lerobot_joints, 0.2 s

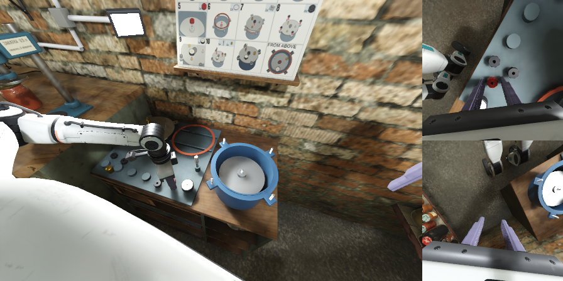R joints 112 60 -94 107 -75 101 -101, 421 -291 287, 0 0 -100, 51 86 0, 50. L joints 67 72 -93 125 69 -74 13, 332 301 28, 0 0 -100, 69 73 0, 46. Torso joints 318. Base. Head 25 46. Camera 143 34 567, 63 29 -72, 42 -91 0
{"right_j1.pos": 111.6, "right_j2.pos": 59.7, "right_j3.pos": -94.0, "right_j4.pos": 107.3, "right_j5.pos": -75.3, "right_j6.pos": 100.7, "right_j7.pos": -100.9, "right_grip.pos": 39, "left_j1.pos": 67.3, "left_j2.pos": 72.0, "left_j3.pos": -93.4, "left_j4.pos": 124.9, "left_j5.pos": 69.4, "left_j6.pos": -73.6, "left_j7.pos": 12.8, "left_grip.pos": 36, "t1.pos": 317.5, "forward.pos": 0.0, "left.pos": 0.0, "turn_left.pos": 0.0, "pan.pos": 25.0, "tilt.pos": 46.1}

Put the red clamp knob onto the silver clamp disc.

{"right_j1.pos": 111.6, "right_j2.pos": 59.6, "right_j3.pos": -94.0, "right_j4.pos": 107.2, "right_j5.pos": -75.2, "right_j6.pos": 100.8, "right_j7.pos": -100.9, "right_grip.pos": 39, "left_j1.pos": 67.2, "left_j2.pos": 71.9, "left_j3.pos": -93.4, "left_j4.pos": 124.8, "left_j5.pos": 69.2, "left_j6.pos": -73.4, "left_j7.pos": 12.7, "left_grip.pos": 13, "t1.pos": 317.5, "forward.pos": -0.1, "left.pos": 0.0, "turn_left.pos": 0.0, "pan.pos": 25.0, "tilt.pos": 46.1}
